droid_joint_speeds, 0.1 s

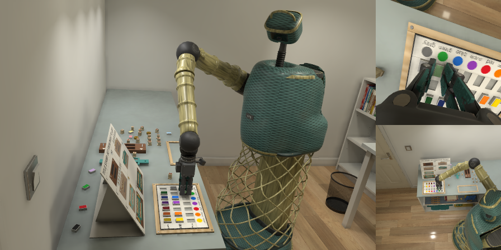R joints 116 -6 45 88 -52 -49 90, 704 202 31, 0 0 -100, 37 93 0, 23. Torso joints 611. Base. Camera 1333 1163 799, -50 -78 -37, -86 50 9

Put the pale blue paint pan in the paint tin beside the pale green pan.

[0.14, 0.05, 0.04, 0.08, 0.08, -0.06, -0.03, 0.79, 0.000, 0.000, 0.000, 0.00]
